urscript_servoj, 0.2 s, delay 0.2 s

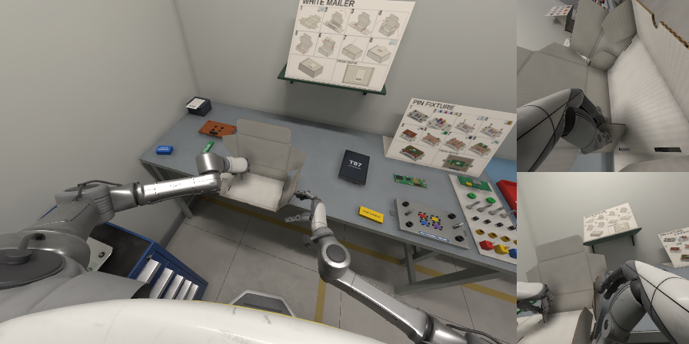R joints 5 38 -60 111 -62 -43 144, 493 -64 916, 53 67 -53, 85 -37 38, 85, tips 7 -22 128, 25 81 136, 6 78 136, -11 78 131. L joints 33 48 -62 101 25 -31 -7, 658 187 848, 51 13 -85, -32 95 -4, 0, tips 17 -40 134, 26 -55 136, 6 -54 134, -11 -53 129. Torso joints 819. Base. Head 10 50. Camera 128 13 1513, 63 11 -77, 17 -99 0
servoj([0.0935, 0.6695, -1.0488, 1.9422, -1.0737, -0.7532, 2.5142]) # right
rq_move(45) # right
set_thumb([0.007, -0.022, 0.128]) # right
set_index([0.025, 0.081, 0.136]) # right
set_middle([0.006, 0.078, 0.136]) # right
set_ring([-0.011, 0.078, 0.131]) # right
servoj([0.5768, 0.8458, -1.0885, 1.7546, 0.4277, -0.5362, -0.1242]) # left
rq_move(255) # left
set_thumb([0.017, -0.040, 0.134]) # left
set_index([0.026, -0.055, 0.136]) # left
set_middle([0.006, -0.054, 0.134]) # left
set_ring([-0.011, -0.053, 0.129]) # left
set_torso([0.819])
set_base([0.000, 0.000, 0.0000])
set_head([0.1689, 0.8797])

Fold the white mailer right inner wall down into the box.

servoj([0.0873, 0.4420, -1.0545, 1.6793, -1.5885, -0.9643, 2.6186]) # right
rq_move(54) # right
set_thumb([0.007, -0.022, 0.129]) # right
set_index([0.025, 0.073, 0.134]) # right
servoj([0.5775, 0.8421, -1.0915, 1.7420, 0.4312, -0.5281, -0.1285]) # left
set_thumb([0.014, -0.058, 0.128]) # left
set_index([0.023, -0.043, 0.130]) # left
set_middle([0.006, -0.051, 0.132]) # left
set_ring([-0.011, -0.050, 0.127]) # left
set_base([0.000, 0.000, 0.0004])
set_head([0.1706, 0.8786])
